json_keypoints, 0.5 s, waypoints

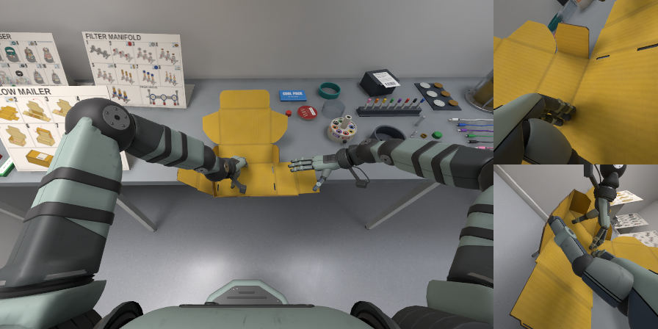R 510 -234 839, 3 14 -99, 20 97 14, 60, tips 90 51 52, 22 120 81, 4 128 86, -15 122 81. L 532 26 813, 4 -1 -100, -89 46 -4, 81, tips 13 10 103, 18 -89 104, 3 -88 106, -11 -90 102. Base. Head 0 55. Camera 123 -1 1467, 57 0 -82, 0 -100 0
{"right": {"points": [505.9, -250.2, 957.5, 501.5, -272.5, 833.0, 517.7, -194.6, 844.4], "thumb": [89.7, 51.4, 52.4], "index": [22.5, 120.4, 80.8], "middle": [3.7, 128.5, 85.9], "ring": [-14.9, 121.7, 81.3]}, "left": {"points": [527.4, 28.0, 932.7, 487.8, 49.7, 810.7, 576.9, 3.2, 815.0], "thumb": [12.8, 10.0, 103.4], "index": [17.6, -89.3, 104.1], "middle": [3.4, -88.5, 105.7], "ring": [-10.7, -90.0, 102.2]}, "base": [0.0, 0.0, 0.000], "head": [0.000, 0.960]}

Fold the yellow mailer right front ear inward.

{"right": {"points": [436.0, -286.6, 954.5, 428.2, -308.0, 830.0, 453.8, -232.5, 841.5], "thumb": [90.0, 51.2, 51.4], "index": [23.2, 121.3, 81.1], "middle": [3.7, 129.4, 84.5], "ring": [-14.8, 121.6, 81.5]}, "left": {"points": [526.4, 29.4, 920.2, 487.9, 50.5, 799.5, 568.7, 8.0, 800.8], "thumb": [14.0, -3.6, 106.8], "index": [17.7, -89.0, 103.9], "middle": [3.4, -74.5, 107.7], "ring": [-10.0, -90.2, 101.8]}, "base": [0.1, 0.0, 0.000], "head": [0.000, 0.958]}
